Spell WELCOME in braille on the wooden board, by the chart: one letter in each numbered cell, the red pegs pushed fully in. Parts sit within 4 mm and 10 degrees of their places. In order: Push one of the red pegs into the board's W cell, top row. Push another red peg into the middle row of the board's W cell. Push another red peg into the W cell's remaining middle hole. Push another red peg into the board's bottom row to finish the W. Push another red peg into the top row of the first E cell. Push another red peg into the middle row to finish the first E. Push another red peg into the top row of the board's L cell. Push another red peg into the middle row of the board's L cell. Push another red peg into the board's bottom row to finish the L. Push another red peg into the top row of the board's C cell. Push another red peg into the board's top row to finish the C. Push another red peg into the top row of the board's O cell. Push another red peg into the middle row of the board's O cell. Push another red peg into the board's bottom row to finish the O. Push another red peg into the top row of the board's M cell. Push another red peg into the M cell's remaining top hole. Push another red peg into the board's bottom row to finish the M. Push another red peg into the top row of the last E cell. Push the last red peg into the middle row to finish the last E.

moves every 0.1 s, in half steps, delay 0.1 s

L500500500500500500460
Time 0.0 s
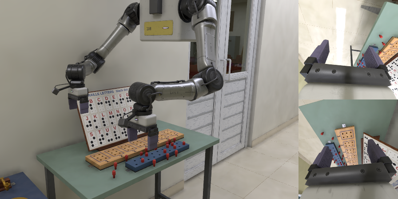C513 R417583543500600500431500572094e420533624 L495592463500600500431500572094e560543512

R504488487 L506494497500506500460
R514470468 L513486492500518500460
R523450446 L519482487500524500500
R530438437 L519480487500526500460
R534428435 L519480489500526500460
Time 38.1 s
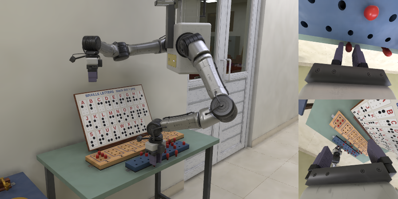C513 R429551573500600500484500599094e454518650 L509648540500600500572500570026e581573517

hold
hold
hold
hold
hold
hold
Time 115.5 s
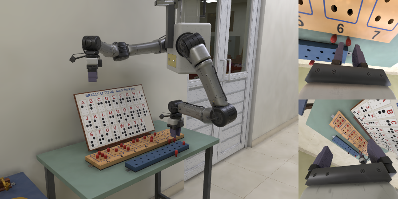C513 R429551573500600500484500599094e454518650 L540643615500600500572500569026e591589552

L500530500
L500516500
hold
hold
L500500500500500500474
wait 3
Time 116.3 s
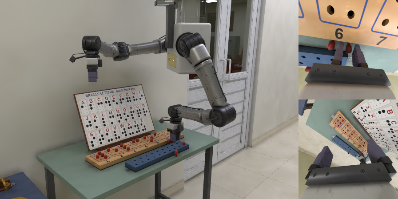C513 R429551573500600500484500599094e454518650 L540649615500600500572500569026e591590552

hold
hold
hold
hold
L500496500
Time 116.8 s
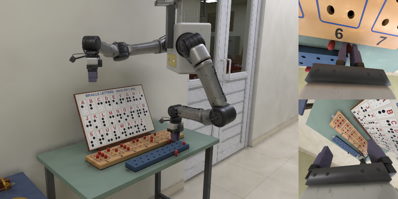C513 R429551573500600500484500599094e454518650 L540649615500600500572500569014e591590552

L500470500
L497444503
L487438512
L470446527
L454468542
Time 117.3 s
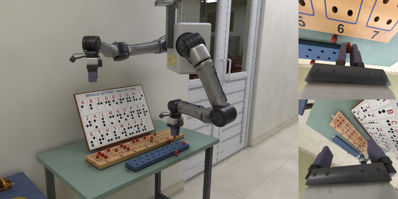C513 R429551573500600500484500599094e454518650 L539639616500600500572500569014e591590553

L444490551
L441498554
L439500555
L439504552
L444510548
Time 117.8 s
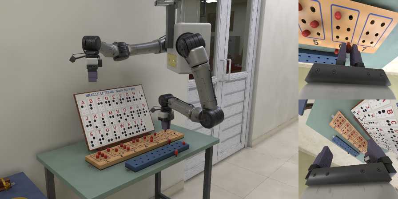C513 R429551573500600500484500599094e454518650 L525635629500600500572500569014e579597569

L462520535
L481528517
L496524504
L500514500
L500506500
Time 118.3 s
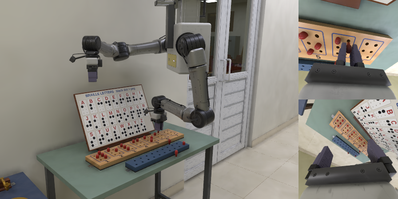C513 R429551573500600500484500599094e454518650 L516640637500600500572500569014e571600577

hold
hold
hold
L500504500
L500508500
L500516500
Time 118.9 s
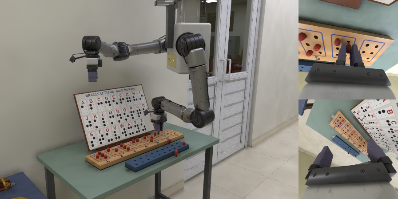C513 R429551573500600500484500599094e454518650 L516641637500600500572500569014e571600577

L500522500
L500526500
L500532500
L500526500
L500516500
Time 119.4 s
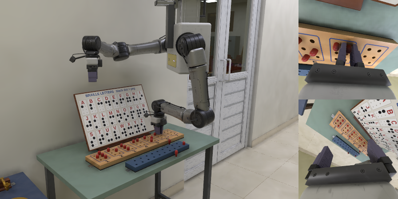C513 R429551573500600500484500599094e454518650 L516647637500600500572500569014e571600577

hold
hold
L500506500
L500502500500500500510
L500500500500500500506
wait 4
